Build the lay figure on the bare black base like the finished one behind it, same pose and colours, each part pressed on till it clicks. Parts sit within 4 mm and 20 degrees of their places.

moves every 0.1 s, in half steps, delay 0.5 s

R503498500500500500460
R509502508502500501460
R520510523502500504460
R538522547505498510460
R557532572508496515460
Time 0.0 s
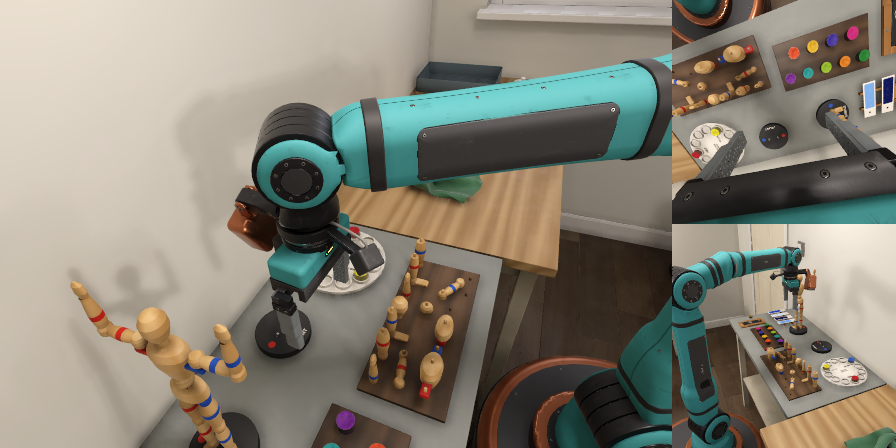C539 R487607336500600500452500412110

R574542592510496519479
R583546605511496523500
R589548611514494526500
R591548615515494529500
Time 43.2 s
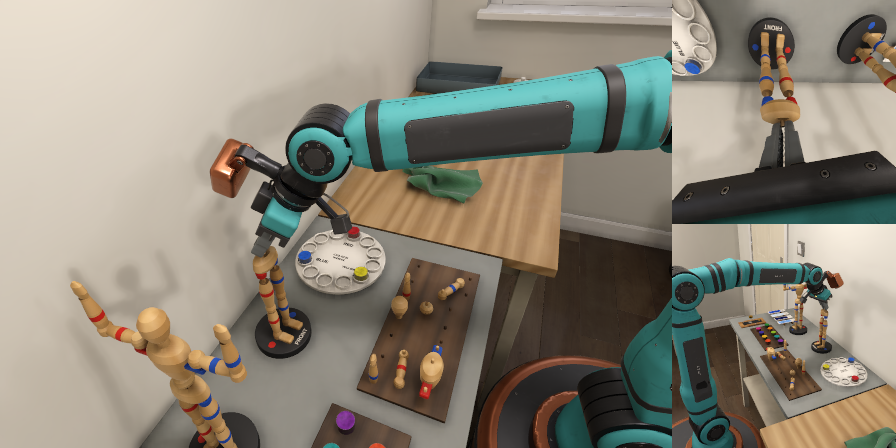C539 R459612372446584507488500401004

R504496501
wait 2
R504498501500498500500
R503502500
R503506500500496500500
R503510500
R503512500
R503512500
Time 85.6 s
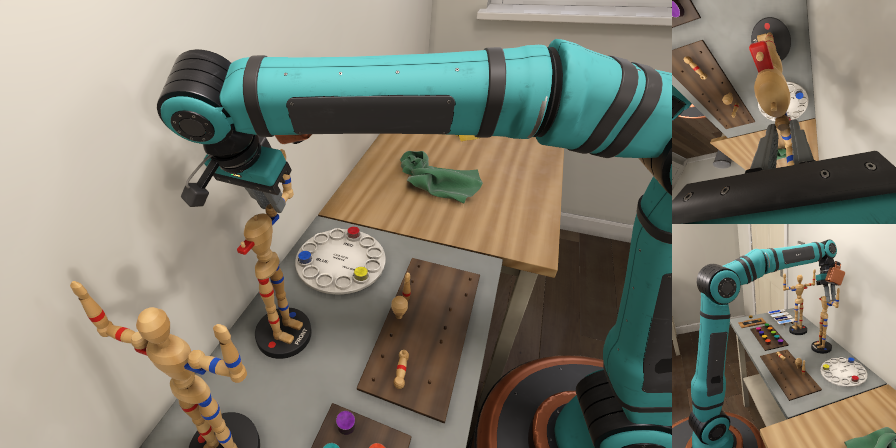C539 R467598383516593534410500544018

hold
hold
hold
R503510500
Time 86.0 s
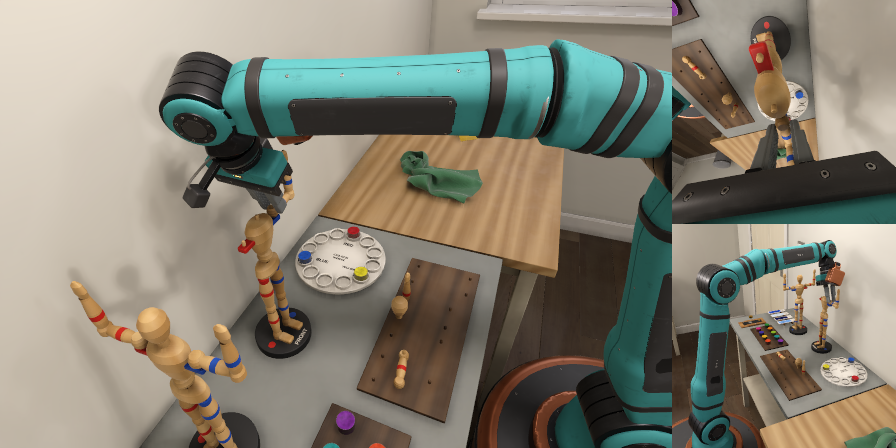C539 R467598384516593534410499544018

R502508501
R503508503500500500500
R503512503
R503516503
R502520501
R502524501
hold
R503518500
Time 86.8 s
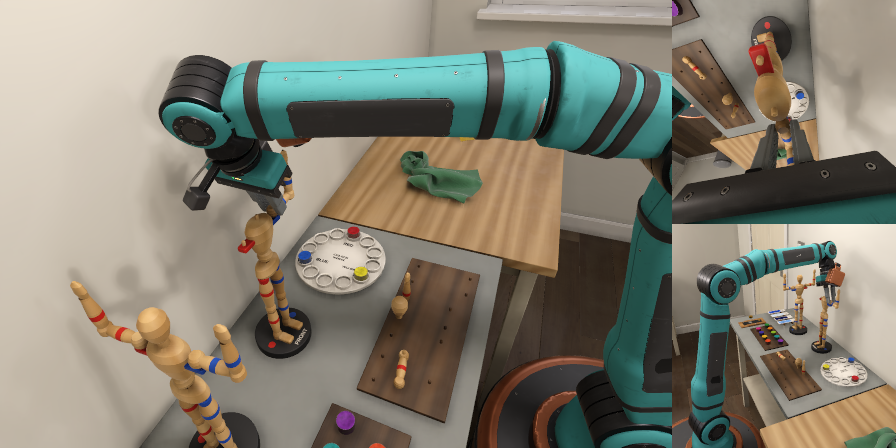C539 R467599383517593534410500544018

hold
hold
hold
R502504501
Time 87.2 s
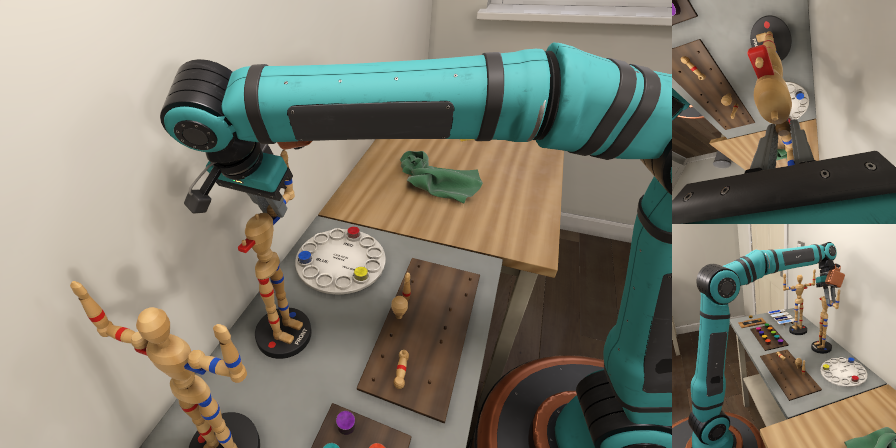C539 R467601384517592534410500544019

R503498503500500500511
hold
hold
R506492500
R504492498
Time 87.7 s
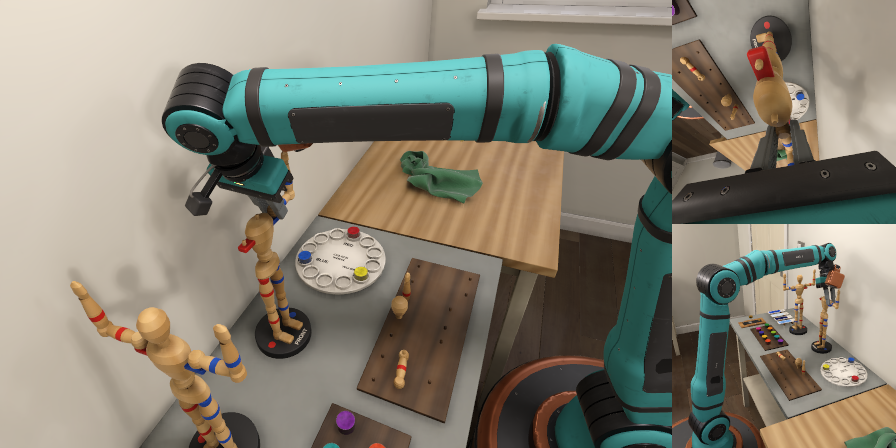C539 R467601383517592534410500544018

R501482496
R498470490
R493456486
R492450485
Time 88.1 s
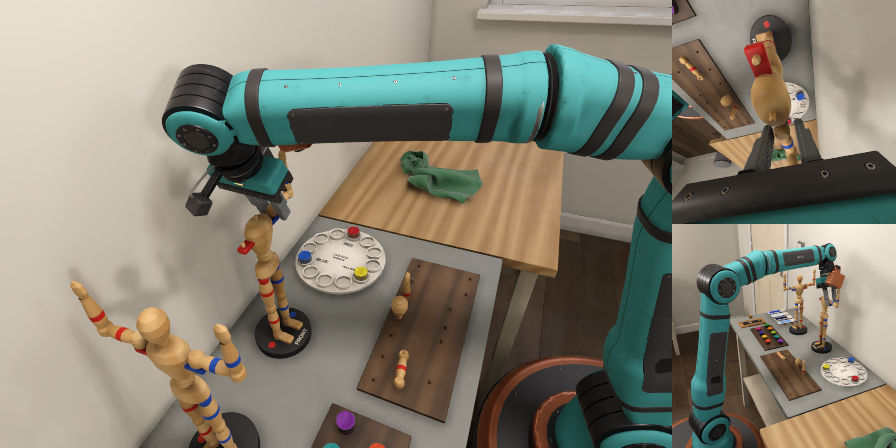C539 R467601384517592534410500544029

R497454492501500498500
R504464501500500500471
R509484511
R511498515
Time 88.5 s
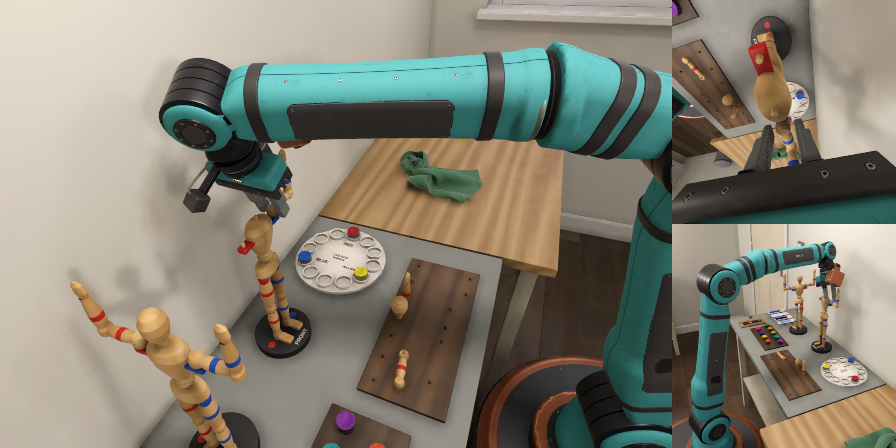C539 R467598383517592534410500544029

R508506512
hold
hold
hold
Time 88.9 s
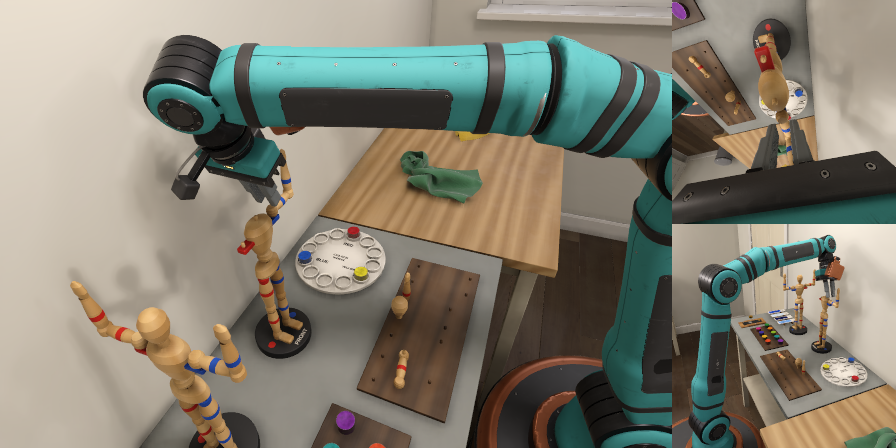C539 R466592382517592535410500544006

hold
R504500501
R503504503
R503508503
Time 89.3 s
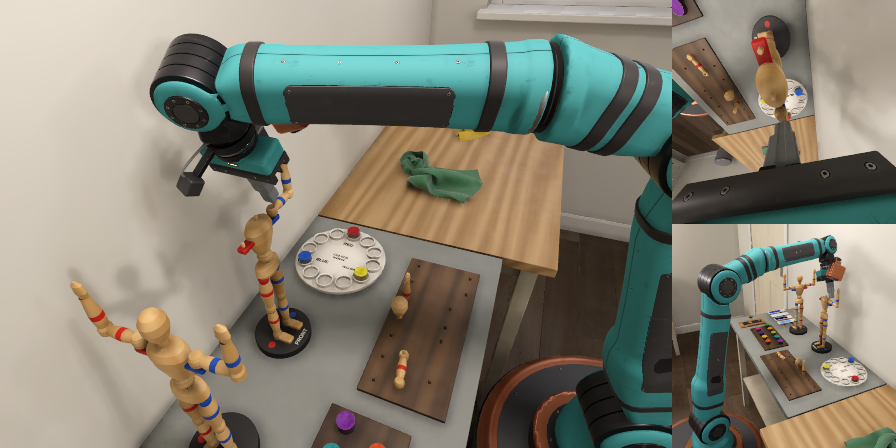C539 R467593383517592534410500544000

R503510503
R503512500
R503512500
R503514500
R503516500
R502520501
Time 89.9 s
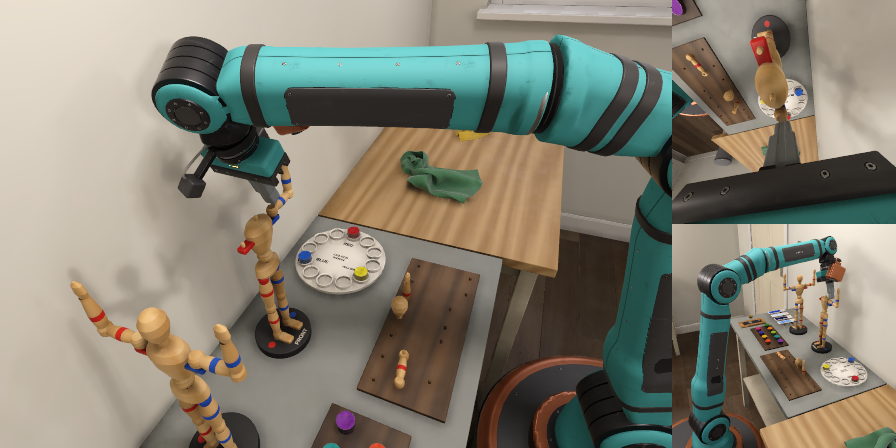C539 R467594384517592534410500544000

R500522500
R500524500
hold
hold
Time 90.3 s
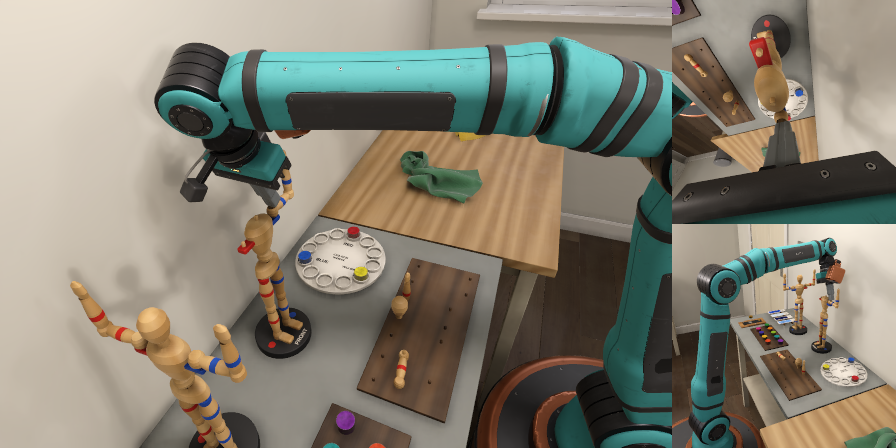C539 R467596384517592535410500544000

R500498497
hold
hold
hold
